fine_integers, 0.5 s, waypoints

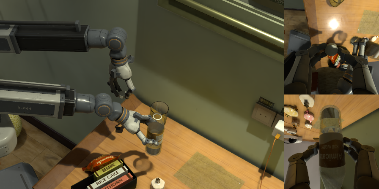R 607 -454 213, 68 -42 -61, 52 85 -1, 52, tips 0 -36 145, 12 35 146, -12 33 146. L 563 -277 295, 4 -15 -99, 38 -91 16, 23, tips 0 21 145, 12 -20 146, -12 -18 146. Camera -59 -1327 1537, 39 58 -71, 86 -51 6
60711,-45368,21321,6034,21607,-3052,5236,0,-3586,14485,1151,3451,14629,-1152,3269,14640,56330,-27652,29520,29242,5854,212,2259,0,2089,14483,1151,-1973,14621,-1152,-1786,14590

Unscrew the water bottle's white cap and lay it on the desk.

60710,-46104,22133,6021,21527,-3084,3778,0,-2293,14217,1152,2333,14453,-1152,2258,14455,56556,-27944,18450,30357,-2700,954,752,0,-210,13483,1152,27,13821,-1151,-86,13990
